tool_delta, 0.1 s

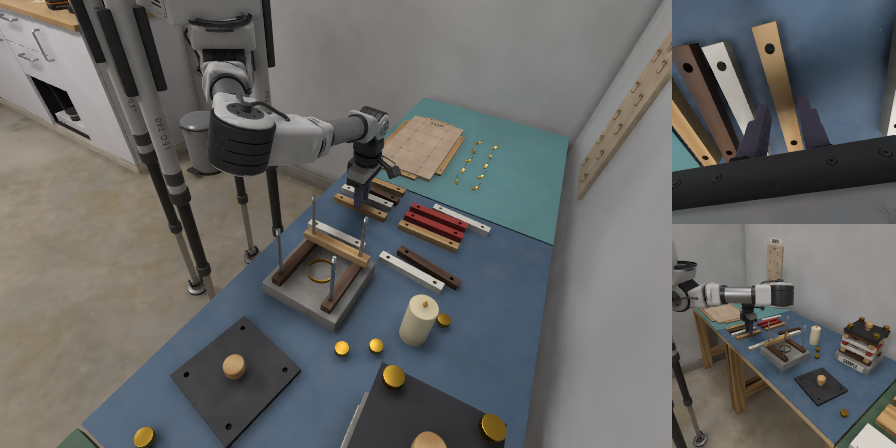R 103 574 708, 0 100 0, -51 0 -86, 31. Base. Camera 613, 4 69 73, 100 -6 0

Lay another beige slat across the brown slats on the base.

R500500520 B500500500
